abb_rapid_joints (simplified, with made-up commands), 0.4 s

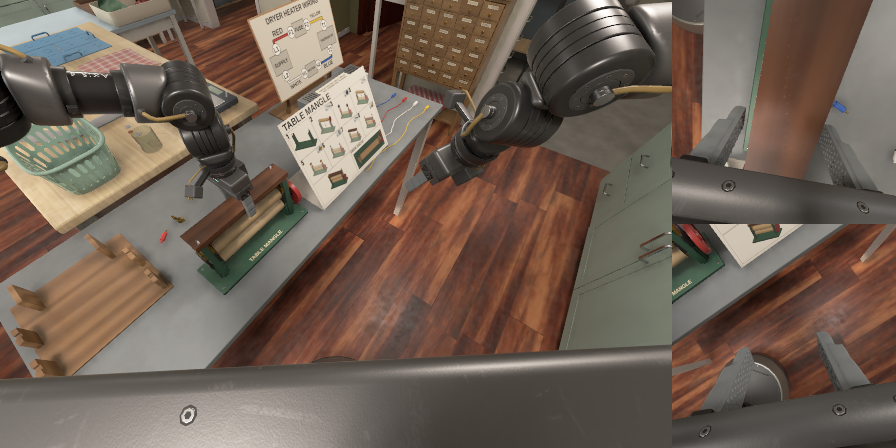R joints 111 42 -102 133 -69 -9 -29, 484 -203 308, 37 21 -91, 49 -87 0, 64. L joints 100 27 -115 97 -69 7 119, 540 222 177, 0 0 -100, 63 77 0, 74. Torso joints 876. Base. Camera 121 -3 694, 56 -3 -83, -5 -100 0
T_ROB_R: MoveAbsJ [111.0,42.4,-101.7,133.0,-69.1,-8.8,-29.0], v10, fine, tool0;
T_ROB_R: g_MoveTo 63.8;
T_ROB_L: MoveAbsJ [99.7,27.1,-114.5,96.6,-69.2,6.5,119.5], v10, fine, tool0;
T_ROB_L: g_MoveTo 74.3;
Set_torso [876.0];
Set_base [0.0,0.0,0.0];

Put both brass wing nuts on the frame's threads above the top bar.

T_ROB_L: MoveAbsJ [100.2,27.3,-114.3,97.1,-69.5,6.7,119.7], v10, fine, tool0;
Set_base [0.1,0.0,0.0];
